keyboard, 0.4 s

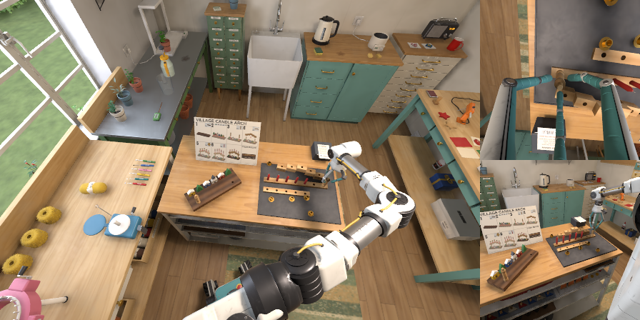R 526 1070 577, 0 100 -1, -87 0 50, 38, tips 0 -25 199, 22 12 200, -22 12 200. Base. Camera 1174, 0 83 56, 100 0 0

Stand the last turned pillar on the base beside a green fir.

> x31 thumb 0 9 0 index -9 -5 0 middle 9 -5 0
